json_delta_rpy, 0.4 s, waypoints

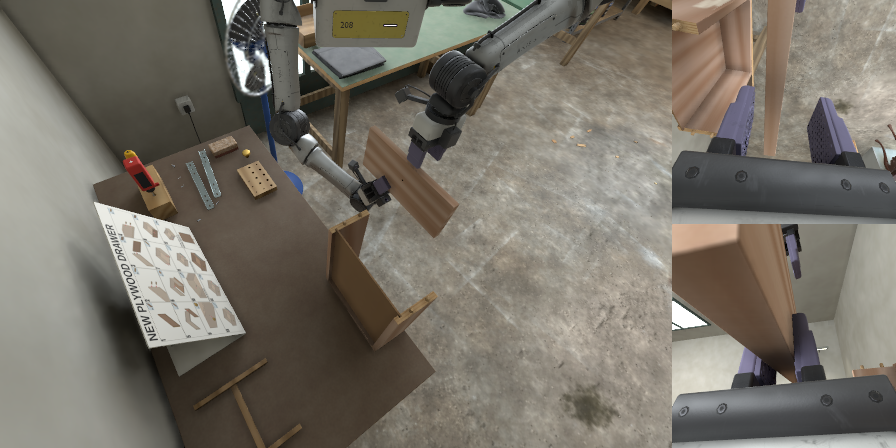R 480 24 1064, 35 22 91, 50 -87 1, 18. L 530 69 1210, 8 -5 -100, -43 90 -8, 50. Base. Camera 1002 -194 1700, -53 9 -85, 8 100 5

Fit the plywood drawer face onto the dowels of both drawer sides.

{"right": {"position": {"x": 0.9, "y": 0.5, "z": 2.0}, "rotation": {"roll": 0.4, "pitch": -0.1, "yaw": 0.0}, "grip": 0.00}, "left": {"position": {"x": -9.7, "y": -18.6, "z": 8.1}, "rotation": {"roll": 3.2, "pitch": 4.2, "yaw": 4.4}}, "base": {"forward": 0.0, "left": 0.1, "turn_left": 0.0}}
